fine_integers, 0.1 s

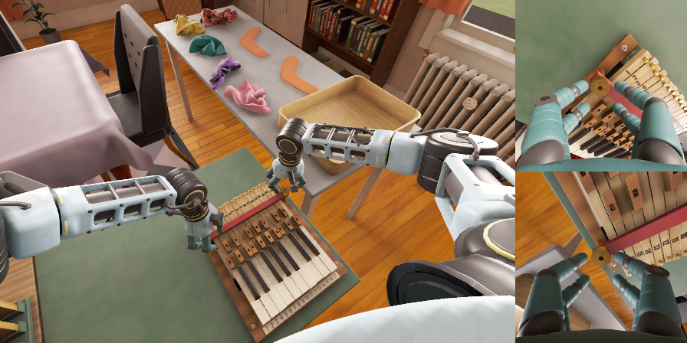R 493 -291 87, 7 -3 -100, 31 95 0, 35, tips 18 -26 131, 19 25 131, -19 25 131, -19 -25 131. L 424 -30 88, -5 -6 -100, 79 -61 0, 34, tips 19 25 131, 19 -25 131, -19 -25 131, -19 25 131. Base. Camera 123 -33 728, 56 -25 -79, -41 -91 0
49304,-29101,8703,4776,30272,-209,3496,1813,-2571,13142,1857,2545,13121,-1857,2498,13080,-1857,-2498,13087,42443,-2980,8794,27924,13653,-1146,3413,1854,2525,13093,1857,-2508,13123,-1857,-2490,13115,-1857,2497,13138,0,0,0

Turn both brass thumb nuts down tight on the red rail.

49275,-28021,8726,-4872,30259,197,3529,1811,-2599,13071,1857,2534,13127,-1857,2511,13077,-1857,-2423,13135,43472,-3375,8720,22180,21460,-893,3427,1854,2506,13090,1857,-2565,13081,-1857,-2438,13061,-1857,2527,13144,2,-1,-3
